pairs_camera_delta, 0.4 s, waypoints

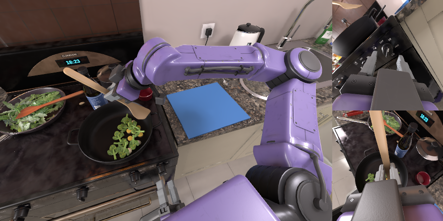R -165 -51 427, -73 23 64, 13 -87 47, 16. L -1 284 542, -28 -73 62, 62 36 70, 56. Base. Head -26 50. Camera 1445, 0 -64 -77

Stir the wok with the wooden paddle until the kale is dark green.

R: position x=-106 y=+45 z=-1 rotation rx=+2.9 ry=-4.8 rz=-1.5 grip=-16 | L: position x=+0 y=-1 z=+0 rotation rx=+0.1 ry=-0.1 rz=+0.1 | base forward=+0 left=+0 turn_left=+0.0 | head pan=+0.1 tilt=+0.0
